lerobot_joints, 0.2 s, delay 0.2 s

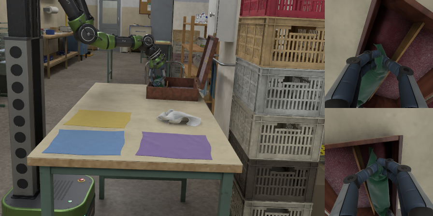R joints -30 23 66 -24 -56 -140, 608 41 929, 0 0 -100, -100 4 0, 0, tips 0 -8 144, 12 5 147, -12 7 147. L joints 1 12 82 -13 -56 -159, 611 248 929, 0 0 -100, 95 31 0, 0, tips 0 9 146, 12 -6 147, -12 -6 147. Torso joints 785. Base. Camera 658 -1931 1286, 0 97 -25, 100 2 5
{"right_j1.pos": -30.1, "right_j2.pos": 23.4, "right_j3.pos": 65.6, "right_j4.pos": -24.4, "right_j5.pos": -56.0, "right_j6.pos": -139.7, "right_grip.pos": 0, "right_thumb_x.pos": 0.0, "right_thumb_y.pos": -8.3, "right_thumb_z.pos": 144.3, "right_index_x.pos": 11.5, "right_index_y.pos": 4.8, "right_index_z.pos": 146.6, "right_middle_x.pos": -11.5, "right_middle_y.pos": 6.7, "right_middle_z.pos": 146.5, "left_j1.pos": 0.7, "left_j2.pos": 12.3, "left_j3.pos": 81.6, "left_j4.pos": -13.2, "left_j5.pos": -55.6, "left_j6.pos": -159.0, "left_grip.pos": 0, "left_thumb_x.pos": 0.0, "left_thumb_y.pos": 8.7, "left_thumb_z.pos": 145.8, "left_index_x.pos": 11.5, "left_index_y.pos": -5.9, "left_index_z.pos": 146.9, "left_middle_x.pos": -11.5, "left_middle_y.pos": -6.3, "left_middle_z.pos": 147.3, "t1.pos": 784.8, "forward.pos": 0.0, "left.pos": 0.0, "turn_left.pos": 0.0}

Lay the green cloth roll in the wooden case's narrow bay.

{"right_j1.pos": -30.0, "right_j2.pos": 23.9, "right_j3.pos": 63.5, "right_j4.pos": -24.8, "right_j5.pos": -54.4, "right_j6.pos": -138.9, "right_grip.pos": 0, "right_thumb_x.pos": 0.0, "right_thumb_y.pos": 8.5, "right_thumb_z.pos": 135.5, "right_index_x.pos": 11.5, "right_index_y.pos": -9.7, "right_index_z.pos": 139.7, "right_middle_x.pos": -11.5, "right_middle_y.pos": -7.9, "right_middle_z.pos": 139.7, "left_j1.pos": 0.6, "left_j2.pos": 12.7, "left_j3.pos": 79.7, "left_j4.pos": -13.5, "left_j5.pos": -54.1, "left_j6.pos": -158.5, "left_grip.pos": 0, "left_thumb_x.pos": 0.0, "left_thumb_y.pos": -12.2, "left_thumb_z.pos": 134.8, "left_index_x.pos": 11.5, "left_index_y.pos": 9.9, "left_index_z.pos": 139.1, "left_middle_x.pos": -11.5, "left_middle_y.pos": 10.3, "left_middle_z.pos": 139.3, "t1.pos": 784.9, "forward.pos": -0.1, "left.pos": -0.1, "turn_left.pos": 0.0}
